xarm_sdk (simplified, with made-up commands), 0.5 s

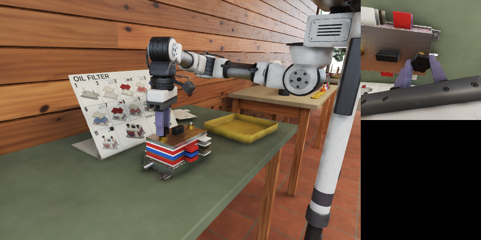R 523 364 127, 0 0 -100, -33 94 0, 35. Base. Camera 96 832 346, 59 -76 -29, -79 -62 2
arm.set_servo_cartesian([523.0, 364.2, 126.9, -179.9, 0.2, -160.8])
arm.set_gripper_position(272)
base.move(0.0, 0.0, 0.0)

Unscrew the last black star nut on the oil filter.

arm.set_servo_cartesian([523.6, 364.9, 127.0, -179.9, 0.2, -105.8])
arm.set_gripper_position(388)
